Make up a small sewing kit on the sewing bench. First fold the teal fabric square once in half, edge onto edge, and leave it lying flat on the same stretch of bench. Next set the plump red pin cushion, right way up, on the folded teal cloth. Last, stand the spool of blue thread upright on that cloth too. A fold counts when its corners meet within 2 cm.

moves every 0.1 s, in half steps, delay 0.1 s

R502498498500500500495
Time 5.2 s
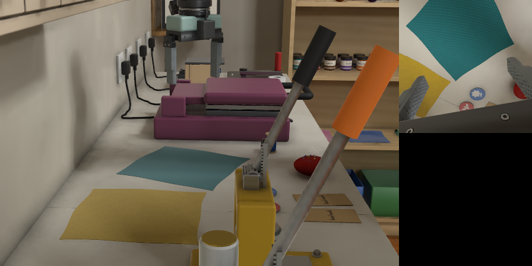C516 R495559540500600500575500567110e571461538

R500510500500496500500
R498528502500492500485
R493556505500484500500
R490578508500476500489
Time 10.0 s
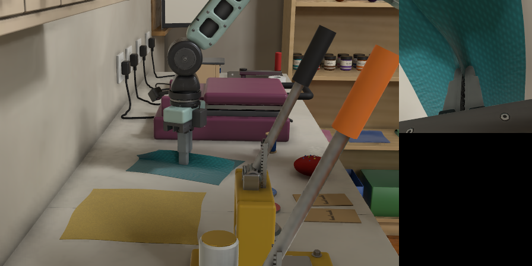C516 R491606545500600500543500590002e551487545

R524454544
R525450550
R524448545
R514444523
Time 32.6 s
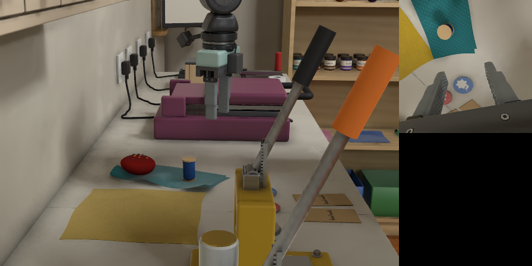C516 R508572522500600500543500590052e573459533

hold
hold
hold
hold
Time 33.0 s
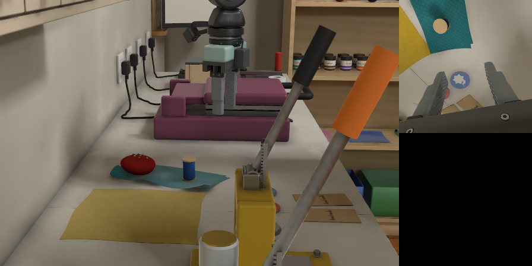C516 R510571522500600500543500590052e575458533

hold
hold
hold
hold
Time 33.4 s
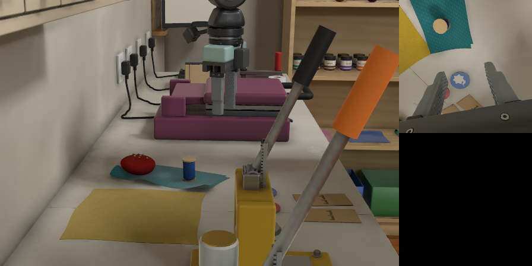C516 R510571523500600500543500590052e575458533

hold
hold
hold
hold
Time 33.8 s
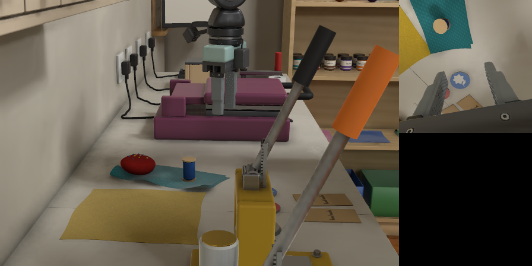C516 R510571523500600500543500590052e575458533

done
